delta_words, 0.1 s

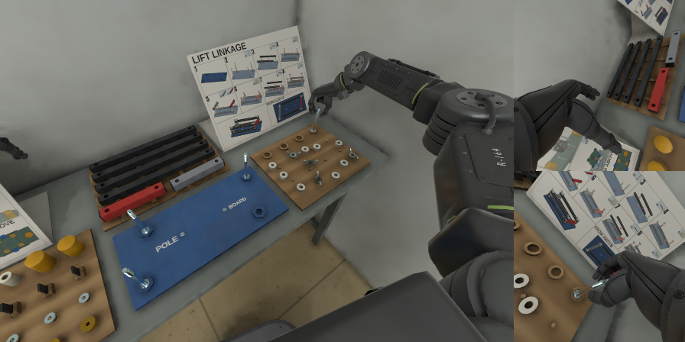R 204 447 630, 0 100 0, -71 0 71, 20, tips 12 23 104, 20 56 105, 5 55 105, -8 34 55, -18 32 50. L -465 315 257, 1 100 0, 2 0 -100, 81, tips 13 11 103, 20 -89 104, 5 -89 105, -8 -34 55, -18 -33 50. Base. Head -20 50. Camera 539, 0 77 64, 100 0 0

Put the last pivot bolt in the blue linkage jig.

R down 13 tipaway 0 open 1t500500500i500500500m500501500r500500500l500500500 L right 0 tipaway 0t500500500r500500500l500500500 B500500500
